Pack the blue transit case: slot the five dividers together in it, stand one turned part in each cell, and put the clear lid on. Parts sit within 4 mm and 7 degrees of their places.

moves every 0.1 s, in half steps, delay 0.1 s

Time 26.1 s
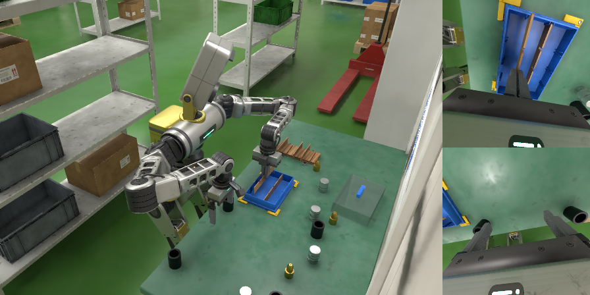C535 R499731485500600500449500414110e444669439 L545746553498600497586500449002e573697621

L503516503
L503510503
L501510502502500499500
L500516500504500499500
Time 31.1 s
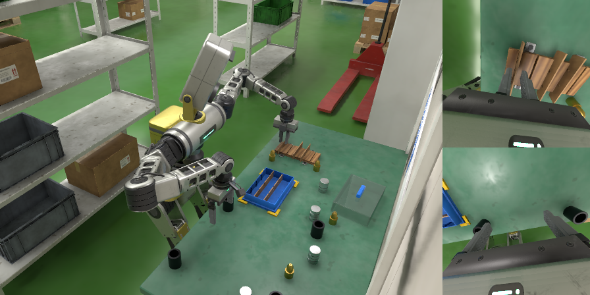C535 R499731485500600500449500414110e444669439 L577754631500600500586500449019e523686677

hold
hold
hold
L502498499500500500481
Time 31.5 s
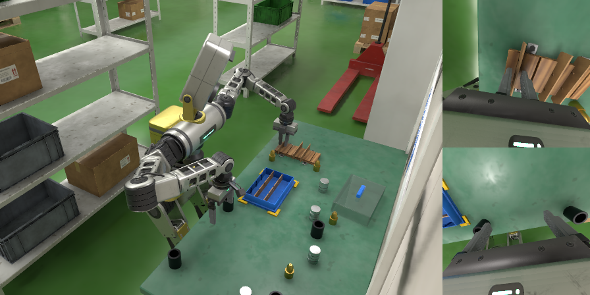C535 R499731485500600500449500414110e444669439 L577757631500600500586500449019e523686677

hold
L500500500
hold
L500484500
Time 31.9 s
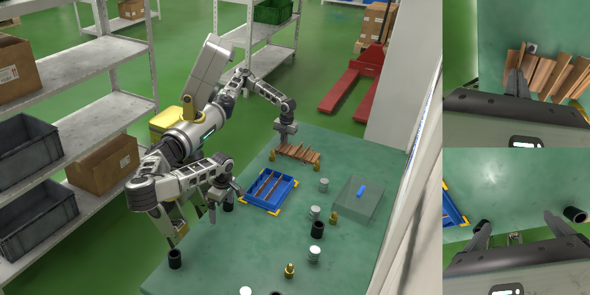C535 R499731485500600500449500414110e444669439 L577757631500600500586500449002e523686677

L499456498
L494440485500492500500
L485442463500478500500
L480454443500466500500
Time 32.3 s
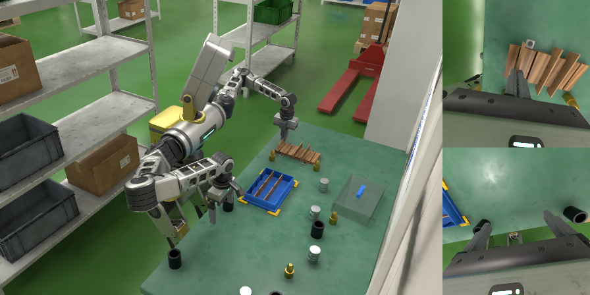C535 R499731485500600500449500414110e444669439 L576747629500600500588500453002e523686678

L477470434500464500500
L475482428501464502500
L472490425501464502500
L472496425498462501500
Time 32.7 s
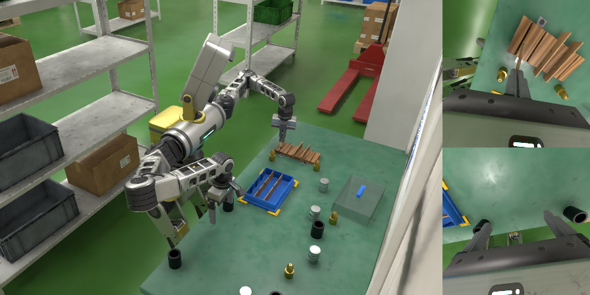C535 R499731485500600500449500414110e444669439 L571741614500600501597500478002e530687675

L472498425498462501500
L472500425500462500500
L474500422500464500500
L474500422500464500500
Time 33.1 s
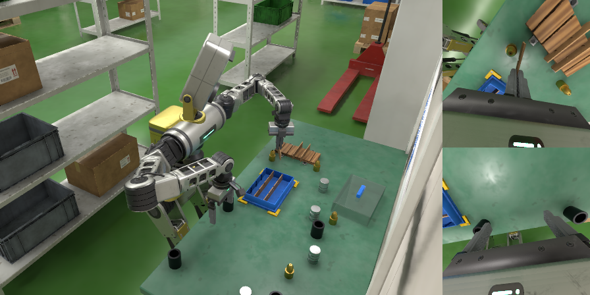C535 R499731485500600500449500414110e444669439 L566741600500600501600500502002e543690668

L472500425498462501500e565506442
L472500425498462501500
L474500424500462500500
L474500424500462500500
